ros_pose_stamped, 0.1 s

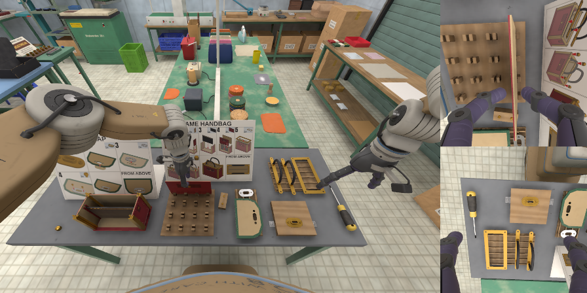R 332 -363 301, 0 0 -100, 0 100 0, 126, tips 0 -74 146, 0 74 147. L 444 129 147, -1 0 -100, 100 0 -1, 18, tips 0 18 146, 0 -17 147. Base. Head 0 48. Camera 95 -2 732, 67 0 -74, 0 -100 0
right_pose: {position: {x: 0.3321, y: -0.3628, z: 0.3013}, orientation: {x: -0.001, y: 1.000, z: 0.000, w: 0.001}}
right_gripper: {position: 0.1261}
right_thumb: {thumb_x: 0.0000, thumb_y: -0.0744, thumb_z: 0.1461}
right_index: {index_x: 0.0000, index_y: 0.0737, index_z: 0.1467}
left_pose: {position: {x: 0.4438, y: 0.1289, z: 0.1465}, orientation: {x: -0.707, y: -0.707, z: 0.002, w: 0.002}}
left_gripper: {position: 0.0184}
left_thumb: {thumb_x: 0.0000, thumb_y: 0.0178, thumb_z: 0.1459}
left_index: {index_x: 0.0000, index_y: -0.0172, index_z: 0.1466}
base: {forward: 0.0000, left: 0.0000, turn_left: 0.000}
head: {pan: -0.001, tilt: 0.837}

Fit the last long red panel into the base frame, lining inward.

right_pose: {position: {x: 0.3323, y: -0.3625, z: 0.3020}, orientation: {x: -0.001, y: 1.000, z: 0.000, w: 0.001}}
right_index: {index_x: 0.0000, index_y: 0.0736, index_z: 0.1468}
left_pose: {position: {x: 0.4439, y: 0.1292, z: 0.1277}, orientation: {x: -0.707, y: -0.707, z: 0.000, w: -0.003}}
left_gripper: {position: 0.0185}
left_thumb: {thumb_x: 0.0000, thumb_y: 0.0177, thumb_z: 0.1456}
left_index: {index_x: 0.0000, index_y: -0.0170, index_z: 0.1467}
